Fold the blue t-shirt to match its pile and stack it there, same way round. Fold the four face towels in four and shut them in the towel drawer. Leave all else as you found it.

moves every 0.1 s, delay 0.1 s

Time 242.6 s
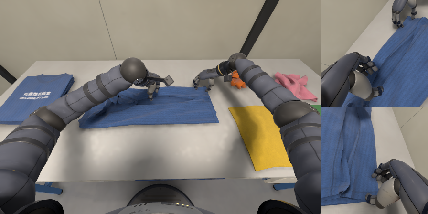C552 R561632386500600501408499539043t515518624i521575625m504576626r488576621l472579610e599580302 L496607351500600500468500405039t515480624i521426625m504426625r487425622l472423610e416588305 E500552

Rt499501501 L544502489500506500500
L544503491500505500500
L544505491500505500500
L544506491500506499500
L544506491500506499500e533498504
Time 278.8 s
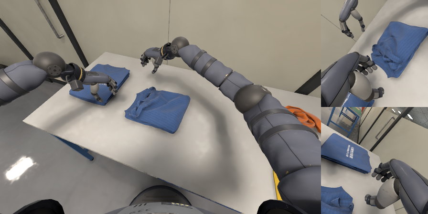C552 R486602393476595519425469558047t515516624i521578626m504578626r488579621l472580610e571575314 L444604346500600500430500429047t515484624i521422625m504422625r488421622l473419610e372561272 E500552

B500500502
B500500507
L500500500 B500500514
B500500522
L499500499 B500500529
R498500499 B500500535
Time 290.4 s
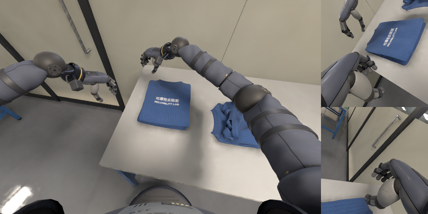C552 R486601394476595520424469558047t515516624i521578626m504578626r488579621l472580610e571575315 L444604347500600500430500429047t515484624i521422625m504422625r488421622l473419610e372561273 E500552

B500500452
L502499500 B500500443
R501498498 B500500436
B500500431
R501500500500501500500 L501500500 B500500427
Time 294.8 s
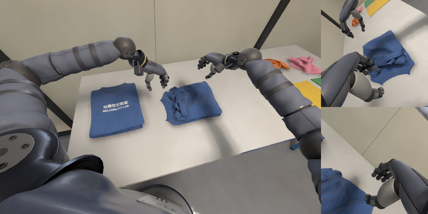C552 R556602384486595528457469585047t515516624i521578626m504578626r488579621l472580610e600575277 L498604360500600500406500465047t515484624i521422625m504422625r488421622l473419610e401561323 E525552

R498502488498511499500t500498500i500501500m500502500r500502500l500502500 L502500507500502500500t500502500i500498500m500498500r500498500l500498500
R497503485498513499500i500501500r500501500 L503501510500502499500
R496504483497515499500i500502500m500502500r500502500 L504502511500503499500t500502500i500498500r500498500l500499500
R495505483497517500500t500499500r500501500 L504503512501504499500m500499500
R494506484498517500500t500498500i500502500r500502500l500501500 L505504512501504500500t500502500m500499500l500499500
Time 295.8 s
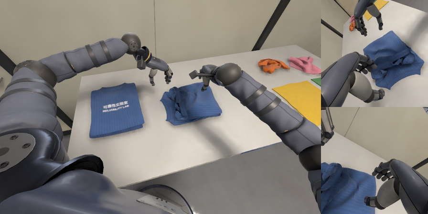C552 R552607369501597524507476597056t515512624i521582626m504582626r487582621l472585610e602582273 L502607372502600500403502476056t515489624i521418625m504418625r488417622l472415609e409564328 E525552

R491509487497516500500i500502500m500501500r500502500 L508506513500504499500t500502500i500498500m500499500r500499500l500499500
R491510486497516500500r500501500 L509507513500503499500
R491509487497516501500t500498500i500502500m500503500r500502500l500502500 L508507514501503500500t500502500i500498500m500498500r500497500l500498500
R490510488497517501500 L509507514501504500500
R489510489497517501500t500497500i500502500m500503500r500503500l500502499 L510507513500504499500t500503500i500498500m500497500r500497500
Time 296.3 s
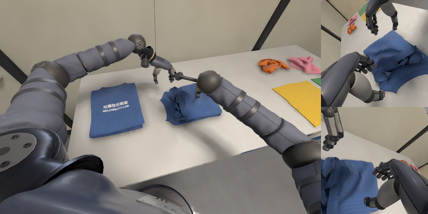C552 R547612361507598518537481591059t515510625i521584626m504584626r487585621l473587610e594586276 L506611379503600500402503482060t515491624i521416625m504416625r487416622l472413609e416567332 E525552

R488510489497516501500r500502500 L511509514500504499500l500499500
R488510489497516501500t500497500i500503500m500502500r500503500l500502499 L512509515500504499500t500503500i500497500m500497500r500498500l501500500
R487510489497517501500e478504508 L513510514501503499500l501499500e521503506
R486511489498516502500t500497500i500503500m500503500r500502500l499506498e480499508 L514511514501503499500t500503500i500497500m500497500r500497500l500497499e521503506
R486513490498516502500e481497508 L514512515501504499500e525505506
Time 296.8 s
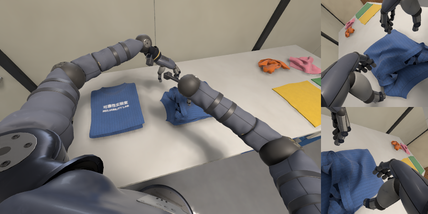C552 R541617354508599510565487575066t515506625i521588626m504587626r487588621l474586610e582590280 L513616387505600500401505490067t515494624i521412625m504412625r487412622l473411609e427570336 E525552

R486515490497516502500t500497500i500503500m500504500r500503500l499506498e481496508 L515515515500504499500t500503500i500497500m500497500r500497500l500497499e527507505
R486518490498516502500e482496508 L515519515500504499500
R487522491498514502500t500497500i500502500r500503500l499505498e485496507 L513524513500503499500t500503500i500497500m500498500r500498500l499495498
R492527495499509501500e492496504 L508528508
R497530498e498496502 L503530503501501500500
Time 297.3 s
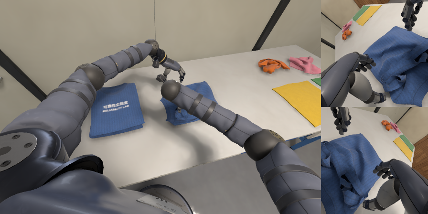C552 R533627349507600504584492553074t515502625i521591626m504592626r487592621l473591609e573588284 L521626395507600499400507497074t515497624i521409625m504409625r487408622l473407608e442574338 E525552

R499528499e500497501 L501527501
R500523499500500501500e499501500 L501523500
R500517500 L500517500
R500512500 L500513499
R500506500
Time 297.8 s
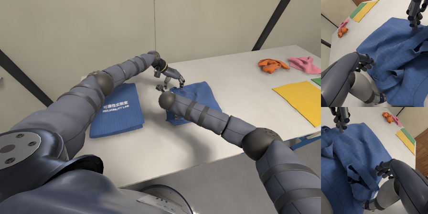C552 R532641348506600504586493550076t515501625i521592626m504592626r487593621l473591608e572588284 L522640396507600500400507498076t514499624i521408625m504408625r487408622l473408608e448580337 E525552

R500502499 L500501500
L500500500
hold
hold
hold
R497501499t500502500m500499500r500494500l500498501 L497501499500500499500t501499500i500501500m500501500r500501500l500499500
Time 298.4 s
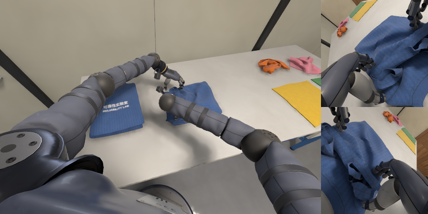C552 R532643348506600504586493550076t515501625i521592626m504592626r487593621l473591608e571589284 L522641396507600500400507498076t514499624i521408625m504408625r487408622l473408608e448581336 E525552

R495502498500499499500t501509500i499496500m500498499 L494502499i499502500r500502500
R493502498t501518500i499492500m500495499 L492503499500500499500t500495500i499504500m500502500
R493502498501499499500t501525498i499486500m500492499r500497500l500498500 L492502499500501499500t500497500m500503500r500502500l500501501
R494503498501499499500t501518498m500491500r500495500l500494500 L493502499500501499500t500494500i500504500r500507500l500506501
R494503497501499499500t500508498i500493499m500493500r500493500l499495500 L493502499500500499500t500498500i500502500m500502500r500502500l500503501
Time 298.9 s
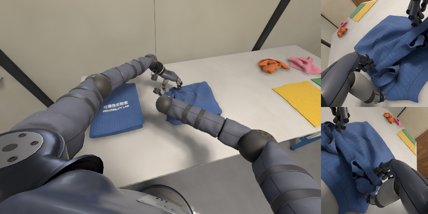C552 R530644347507600505585491552045t516522624i520581626m504585625r487586621l473587610e570590284 L518642396509600500400509499069t515495624i521411625m504411625r487410622l473409608e446582336 E525552

R494502497500499499500t500497500i501500499m500498500r500497500l500498500 L493503498500500499500t500496500i500504500r500506500l499505500
R493502498500498499500t499490501i501502500m500499500r500499500l500499500 L493503498500501498500t499500500i500501500r500501500l499498499
R493502498501498499500t499482502i500509501m500505501r500505500l500504500 L493503499t499500500m500502500r500499500l500498499
R493502497501499498500t499489501i500503500m500501500r500501500l500501500 L493502500500500499500t500499500i500501500m500503500r500499500l499496498
R493502497501499498500t500492500i500504500m500503500r500503500l500503500 L494502499500501498500t501496500i500504500m500501500r500504500l499501498
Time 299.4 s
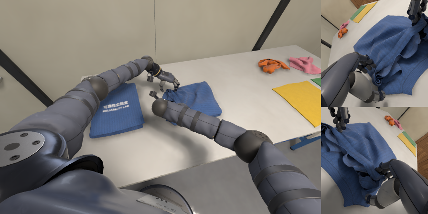C552 R526645346509599506583489554054t515513625i521583626m504583625r487584621l472586610e567591284 L515644395511599500401511499064t515492624i521414625m504413625r487414622l474416611e442584335 E525552

R493501497t500498500i500500499m501500500r500500501l500500499 L494502499500501498500t500498500i500502500m500503500r500502500l499496499
R493501497501499499500i500501500m500501500r500501500 L493503499t500496500i500503500m500502500r500506500l499503499
R493501497501499498500t500502500r500497500l500497500 L494502499500500498500t500499500i500501500m500503500r500500499l500499499
R493502498501499498500t500507500i500497500m500499500r500494500l500495500 L494502498500501498500t500497500i500503500m500501500r500504500l500505499
R493502498501499499500t500502500i500498500m500498500r500498500l500499500 L493502499500501498500t500493499i500505500m500502500r500503500
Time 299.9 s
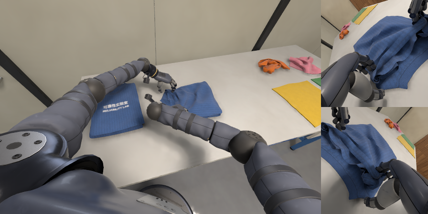C552 R522646345512599508582485555058t515511624i521584625m504584625r487583622l472584609e564591284 L511645395515599500401515500056t515488624i521418625m504417625r487419621l473417609e439585334 E525552

R494502498501499499500t500504500i500497500r500496500l500496500 L495503499t500499500i501500500r500499500l500498500
R496502498t500499500i500499500m500500501r500501500l500501500 L497504499500500499500i501500500m500500501r500499500l500498500
R497503499501500499500m500499500l500501500 L498504499500500498500i500498500m500501500r500498500l500498500
R497503499501500499500t500499500m500499500r500501500l500501500 L498504500t500501500i500500501m500502500
R497503498501500499500i500499500m500498500 L498504500500500499500
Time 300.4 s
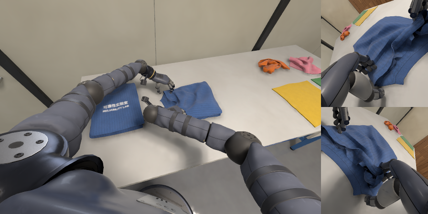C552 R519647344514598510581482556053t515513624i521581625m504582625r487581622l472583609e561592284 L509647394518598500402518501053t515487624i521419625m504418625r487419622l472417609e437587333 E525552

R497503499501500499500 L498503499500500499500
Rm500499500 L498502499500500499500
R499500500l500501500 Li500500499
L500500500
hold
hold
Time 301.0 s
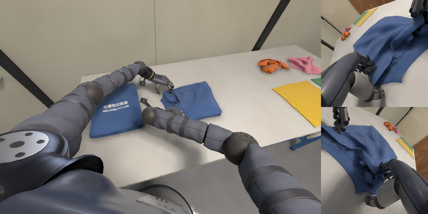C552 R519648344515598511581481555052t515513624i521581625m504580625r487581622l472583609e559593284 L508648394519598500402519501053t515487624i521420625m504419625r487419622l472417609e437588332 E525552

hold
hold
R501500500
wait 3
R501499500500500499500t500498500i500502500m500502500r500502500l500502500
R502498500t500496500i500504500m500504500r500504500l501502500
R502498501l501502500 L500501500
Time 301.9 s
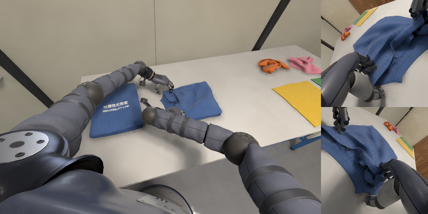C552 R519648344516598511581481555053t515513624i521581625m504581625r487581622l472584609e559593284 L508648394519598500402519501053t515487624i521420625m504419625r487419622l472417609e437588332 E525552

R502497501t500496500i500503500m500503500r500504500l500503500
R502497501t500497500i500503500m500503500l500501501
R501497501501500499500t500496500i500503500m500504500r500504500l500504500 L500501500500500501500
R501498501i500503500l501501500
R501498501l500502499 L501501500i500500501
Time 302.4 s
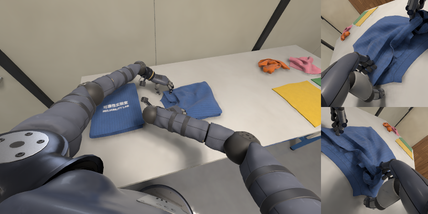C552 R520647344517598512581480555064t515507625i521586625m504587625r487587622l472588609e560592284 L508649394519598500402519501053t515487624i521420625m504419625r487419622l472417609e437588332 E525552

R502501501
R501504500499500501500 L500501500
R501505500 L500502500i499501500m500501500
R500504500499500501500
R500505500499500501500 L500502500
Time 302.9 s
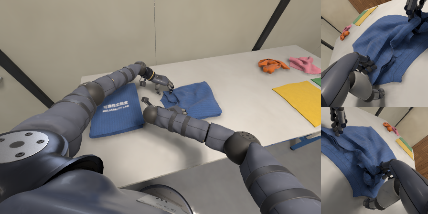C552 R520648345516598511581480555067t515506625i521588625m504588625r487589622l473587610e560592284 L508649394518598500402518501053t515487624i521419626m504419625r487419622l472417609e438588332 E525552

R500505500499500501500 L499503500
R501504500499500501500
R501504500500500502500 L500502500
R500503500500500501500 L500503500i501501499
hold
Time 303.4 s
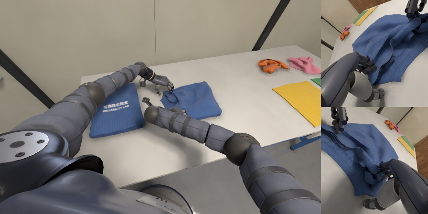C552 R520650345514599510581483556067t514506624i521588625m504588625r487589622l473587610e561593283 L509650394519598500402519501052t515487624i520420626m504420625r487419622l472417609e438588332 E525552

Rt501499500
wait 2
Rt501498500 Li500500501
R501503501
R500503501501500498500e497505498 L499503500500500497500
R500504500502500497500t501501500i500499500r500496500l499499499e495507497 L499504500500500496500t501498500i500501500r500505500l500505500
Rt501507500i500496500m500498500r500494500l499498499 L500504500499500497500t501493500i500503500m500502500r500506500l500506500
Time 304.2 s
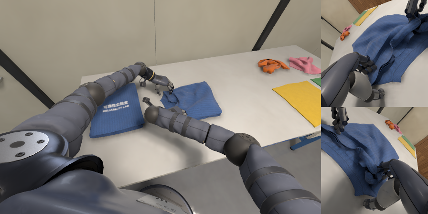C552 R520649345514598510581483556068t514505624i521588625m504588625r487589622l473587610e560594283 L508650395520598500402520501052t515487624i521420626m504420625r487419622l472417609e438589332 E525552

R501505501501500498500t501512500i500493500m500497500 L501505500499500498500t501489499i500506499m500503499l500505500
Rt502521499i500489500m500494500r500496500l500499499 L502505500t501483498i499509499m500505499r500503500l500503500
R504505502501501497500t502520498i500490499m500494499r500497500l500498500e497506496 L503504500500500498500t501489498m500505499r500504500l500503500
Rt500496500i500501500m500497500l500497500 Lt499507501i500498500m500501501r500499500l500498500
R501502500501500498500i500503500m500498500l500499500 L501501500500500498500t499512502i501497500m500501501r500499500l500499500
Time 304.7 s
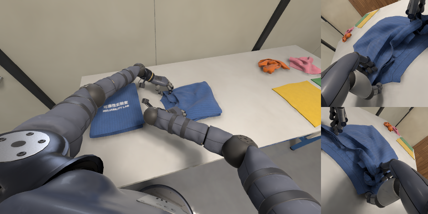C552 R521650345517598512581479555041t516524623i521578625m504583625r487582622l473584609e559596282 L509650394524597500403524501031t516472622i521428625m504424624r487426622l472424609e438590331 E525552

R501501500501500498500t499484502i500504501 L501501500t499513502m500501501
R500502500501500498500t499488501i500499500m500497500r500498500l500499500 L500503500500500499500t499505501m500500501r500503500l500503500
R500504500501500498500t499490501i500498500 L500503501500500498500t500498500i500502500m500501500r500505500l500505500
R500504500501500498500t499497501i500496500m500496500r500497500l500497500e497506496 Lt500492499i499505500m500501499r500504500
R500505500501500498500t500505500m500499500r500495500l500496500 L501504500499500498500t501485497i499508499m500504498
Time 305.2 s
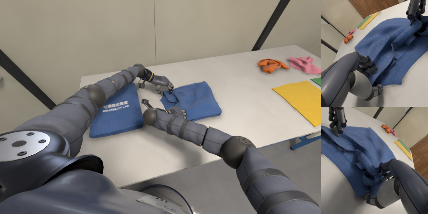C552 R521650346520597514580476555047t515518624i521579625m504579625r487579622l473581609e558596282 L510650395527596500404527501037t516477624i521425625m504425626r487428622l472425609e438590331 E525552

R501505500501500498500t501516497i500493499m500497499l500496500 L502503500499500497500t501486497i500508499m500504499r500502500l500502500
R503505501501500497500t502526494i500487498m500494499r500496500l500496500 L502501500500500497500t501486496i500509498m500506499r500503500l500503500
R503503501501500497500t502526492i500486497m500492498r500496500l500496500e497505497 L502500501500500498500t500492498r500503500l500504500
R500500500502500497500t501516495i500489498m500492499r500495500l500495500 L501500500500500498500t500497500i500504500m500504500r500503500l500504500
R500500500502500497500t500503500i500495500m500494500r500494500l500494500 L500500500500500497500t500501501r500503500l500503500
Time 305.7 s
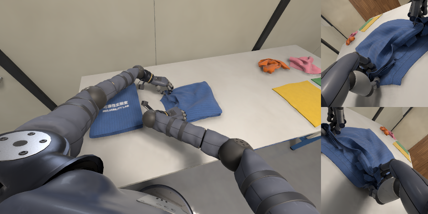C552 R522651346523596516579472554013t516541619i521566624m504572624r487573622l473575609e557598280 L510651394531595499405531501010t516459620i521436623m504431624r487432622l472430609e439592330 E525552

R500500500502500498500t500495503i500499501r500494500l500494500 L500501500500500497500t500503502r500503500l500503500
R500500500502500498500t499493504i500500501r500495500l500495500 L501501500500500498500t499504502i500500501m500502500r500503500l500503500
R501501500t499493503r500496500l500496500 Lt499505502r500503500l500503500
Rt499494503i500501501m500500501r500496500l500496500e501493505 Lt499505502i500499501m500501501r500503500
Rt500496501i500501500m500500501 Li500499500
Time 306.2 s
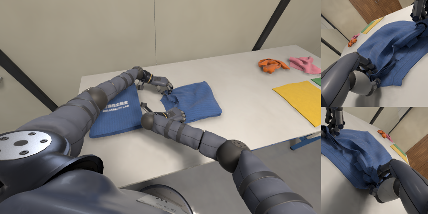C552 R522651346527594519578467553012t516538622i521564624m504566624r487565622l472567609e556599280 L511650394535594499406535501012t516463622i521437625m504434624r487437622l472435609e440593330 E525552

R500500501501500498500t500495501i500502500r500501500l500501500 L501501500500500498500t500504501r500499500l500499500
R500501501502500497500t500494501r500503500l500503500 L501502500500500496500t500506501i500499500m500501500r500497500l500498500
Rt500492502i500502501r500504500l500504500 L501502500500500496500t499506501r500496500l500497500
R500501500t500495502i500499501m500498501r500501500l500501500 L501502500500500496500t499504501i500498500m500499500r500500499l501500500
Rt500501500i500499500m500499500r500497500l500497500 L501503500500500496500t500499500i500501500m500501500r500504500l500503500
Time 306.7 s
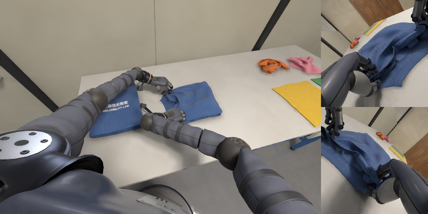C552 R522650346530593521577464553017t515534623i521566625m504567625r487565622l472567609e556597282 L511650394539592500408539501015t516466623i521436625m504435625r487436622l472434609e440594330 E525552

Rt501506498i500496499m500497499r500495500l500496500 L501503500500500496500t500494499i500504499m500502499
Rt501507498i500496499m500497499l500496500 Lt501490497i500506498m500503499
Rt500503500i500498500m500498500 Li500505499m500503499l500501500
Rt500500501 Lt500496499
Rt499498501r500498499l500499500 Lt500499500i500502500m500501500l500501500
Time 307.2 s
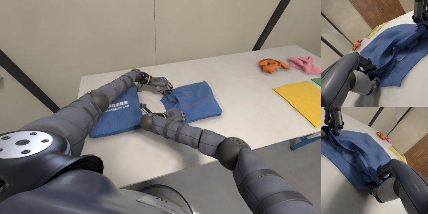C552 R522650346530593521577464553009t516539622i521563625m504563625r487561622l472563609e555597281 L512650394544590500410544501006t516459621i521439624m504436624r487440622l472437609e441595329 E525552

Rt500498501l500498500 Lt500502501i500501500r500501500l500501500
Rr500498500 Ll500502500
Lt500502501i500500501r500502500
Rr500499500 Lt499503501i500499500
Rt500498500i500501500 Lt499503501i500499500
Lt499503501m500500501
Lt500504501
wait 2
Rt499498501 Li500499501
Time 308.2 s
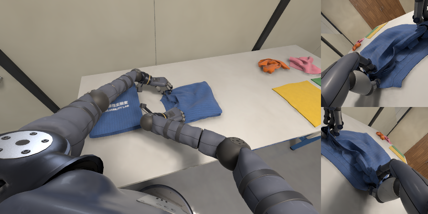C552 R522650346530593521577464553012t516536623i521564625m504563625r487559622l472561609e555597282 L512650394544590500410544501010t516462623i521438625m504437625r487442622l472440609e441595329 E525552

Rt500505499i500496499m500498499 L500499500500499503500t500500501i500501500m500501499
Rt501515495i500491498m500495499 L499498501500499506500t500497499i500503499
Rt503525489i499486495m500492497 L498496502500499507500t499500500i500501500r500498500l500498500e493490504
Rt503524488i499486495m500492497r500499500l500499500 L498495502500498508500t500506500i500497500m500498500r500495500l500495500
R500499500t503523489 L498495502500498508500t500517502i500489501m500490501r500488500l499487500
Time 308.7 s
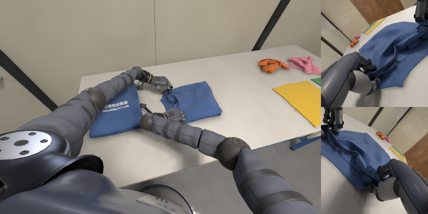C552 R522651346530593521577464553003t515543622i521560624m504561625r487559622l472561609e555597281 L511649395536593500407536499009t515462623i521439625m504438624r487441622l472439609e438593330 E525552

Re500503498 L499496501500499507500t500509501i500496500m500497501r500494500l500494500
Ri500486495m501492497r500499500l501499500 L499496502500499505500t500512500i500491500m500491500r500490500l501489500
Rt503523488m501491497r500498500 L498499502499498503500t500504500i500498500m500498500r500496500l501497500
Rl500499500 L499500503500498502500t500510500i500491500m500491500r500490500l500491500
Rt503523488l500499500 L499500503500499502500t500504500i500497500m500497500r500496500l500497500
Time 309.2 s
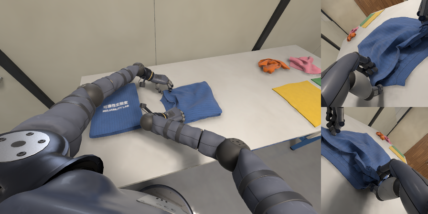C552 R522650346530593521577464553002t516543622i522560624m504561625r487557622l473559609e555598281 L509648396526597501404526496035t515478624i521429625m504428625r487428622l473426609e436589331 E525552

Ri498485495 L499500503500499503500t500508500i500492500m500492500r500492500l500492500
Rl500499500 L499500503500498503500t500503500i500497500m500497500r500497500l500497500
R500499500t503524488r500499500 L499500503500498502500t500507500i500493500m500493500r500493500l500493500
Rm500491496r500498500l500499500 L498500503500498502500
Ri500485494 L499501502
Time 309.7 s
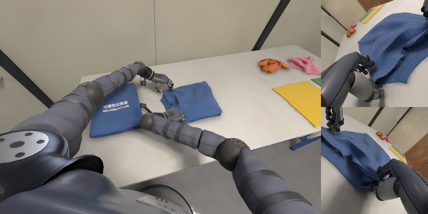C552 R522650346530593521577464553002t515543622i521560625m504561625r487557622l472558609e555597281 L508648397521598501403522493053t515487624i521419625m504419625r487418622l472415610e437588332 E525552

L500502500
Rm501490496 L500503499
Rt503525487 L500503500
L500503500
L500503500
